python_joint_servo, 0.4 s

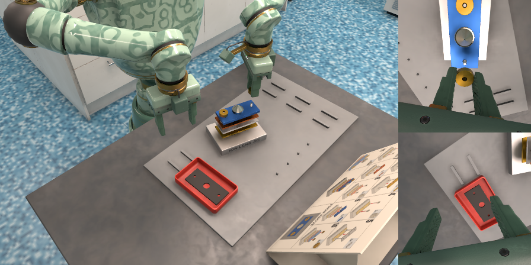R joints 111 33 -108 87 133 -97 88, 526 -183 1070, 0 1 -100, 12 99 1, 70. L joints 110 15 -109 80 134 -94 158, 519 59 1059, 1 1 -100, -93 38 0, 23. Torso joints 370. Base. Camera 1038 -434 1668, -57 35 -74, 54 84 -2
right.servo_j([1.932, 0.578, -1.881, 1.524, 2.321, -1.695, 1.529])
right.gripper.move(0.070)
left.servo_j([1.918, 0.254, -1.895, 1.395, 2.339, -1.639, 2.749])
left.gripper.move(0.023)
torso.move(0.370)
base.move(0.000, 0.000, 0.000)

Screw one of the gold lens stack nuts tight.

right.servo_j([1.934, 0.577, -1.883, 1.524, 2.322, -1.696, 1.535])
left.servo_j([1.910, 0.254, -1.898, 1.388, 2.341, -1.632, 2.756])
left.gripper.move(0.019)
